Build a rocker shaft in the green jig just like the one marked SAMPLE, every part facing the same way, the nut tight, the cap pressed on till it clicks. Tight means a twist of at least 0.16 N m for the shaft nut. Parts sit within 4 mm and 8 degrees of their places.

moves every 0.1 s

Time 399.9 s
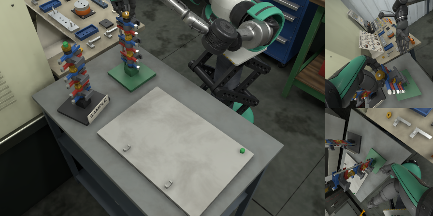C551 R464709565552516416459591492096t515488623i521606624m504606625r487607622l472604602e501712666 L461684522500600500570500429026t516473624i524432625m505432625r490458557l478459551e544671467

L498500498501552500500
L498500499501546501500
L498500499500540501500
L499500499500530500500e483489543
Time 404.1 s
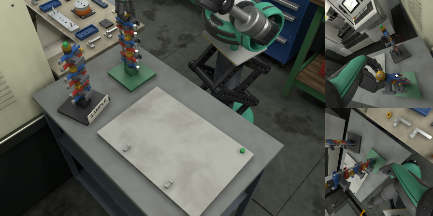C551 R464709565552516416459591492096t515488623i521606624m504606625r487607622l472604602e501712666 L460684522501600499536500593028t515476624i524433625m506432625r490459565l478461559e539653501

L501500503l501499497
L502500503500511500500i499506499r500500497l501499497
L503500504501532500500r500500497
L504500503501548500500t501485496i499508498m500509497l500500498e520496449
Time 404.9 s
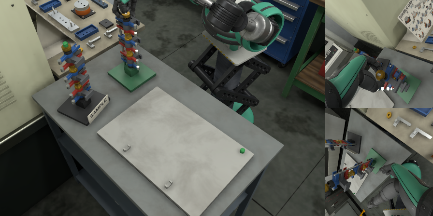C551 R464709565552516416459591492096t515488623i521606624m504606625r487607622l472604602e501712666 L461684523500600498597500524026t516472624i524432625m506432625r490459558l479460553e548656474

L503500499501555500500r500499498
L502500498501555500500
L501500498501554500500e487531492
L500500499501554500500r500499499l500499499
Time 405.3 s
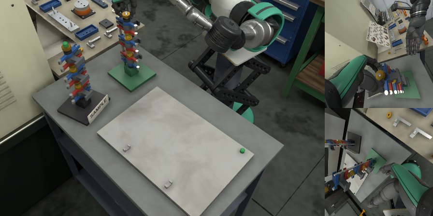C551 R464709565552516416459591492096t515488623i521606624m504606625r487607622l472604602e501712666 L461684522499600499586500449026t515473624i524432625m506432625r490459557l478459551e546669466

L499500499501554499500
L499500499501551500500
L499500499501545500500e478500537
L498500499500539500500
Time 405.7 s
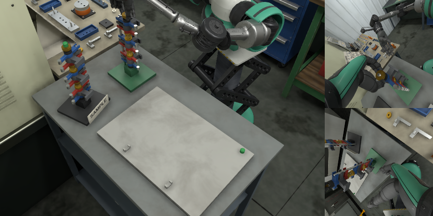C551 R464709565552516416459591492096t515488623i521606624m504606625r487607622l472604602e501712666 L460685521499600501530501405026t515473624i524433625m506433625r490458556l478458551e536675477

L499500500499527500500
L500500501500513500500
hold
hold
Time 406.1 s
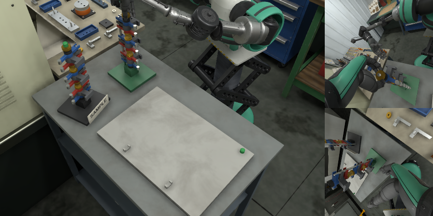C551 R464709565552516416459591492096t515488623i521606624m504606625r487607622l472604602e501712666 L460685522500600501506501400026t515473624i524433625m506433625r490458556l478458551e532673487

hold
hold
hold
L500500503t500490498i499505499m500506498
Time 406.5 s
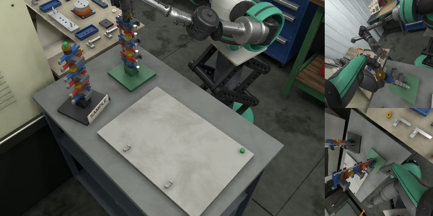C551 R464709565552516416459591492096t515488623i521606624m504606625r487607622l472604602e501712666 L460685521500600501506501400026t515473624i524433625m506433625r490458556l478458551e532673487

L500499505500497500500t500499500i500501500m500501500e503497496
L500499505500484500500t500501500i500499500m500499500e510498476
L500500502500469500500t500501500i500498500m500498500e519501458
L500501500500460500500t500501500i500497500m500497500
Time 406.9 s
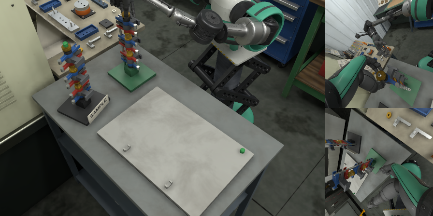C551 R464709565552516416459591492096t515488623i521606624m504606625r487607622l472604602e501712666 L460685523500600500528500404030t515477624i525432625m506432625r490458556l478458551e536672479

L500499500500453500500t501501500i500497500m500497500
L501498501500449501500t501504500i500496500m500495500r500502502l500501501e528481473
L501499501500447501500r500502506l501503503
L501499500500447501500t500503500i499497500l500502504
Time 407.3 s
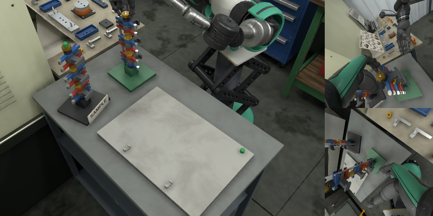C551 R464709565552516416459591492096t515488623i521606624m504606625r487607622l472604602e501712666 L460685523500600499584500445038t515480624i525427625m506427625r490460558l478459552e546666468

L500499500500446500500l501502504e515467512
L499499500500446500500r500500502l500501505
L499499500500446500500r500500502
L500499500499446500500r500500502l500499503e496474541
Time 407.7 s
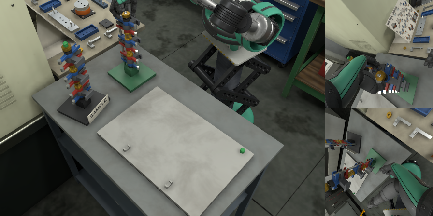C551 R464709565552516416459591492096t515488623i521606624m504606625r487607622l472604602e501712666 L460685523500600500598500519040t515481624i524425625m506426625r490460563l478461558e550653475

L500499500499446500500r500500502l501500502
L500498500499446500500r500500502
L500499500499446500500r500500502e471512547
L501499501499454499500e471521540
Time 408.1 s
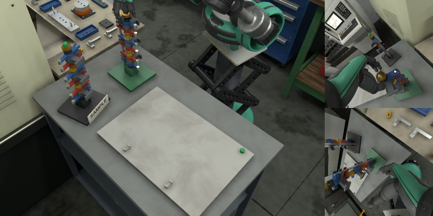C551 R464709565552516416459591492096t515488623i521606624m504606625r487607622l472604602e501712666 L460684522500600500557500582040t515481624i524425625m506426625r490460565l479461560e544650494

L501501501499474499500
L501500500499491499500
hold
hold
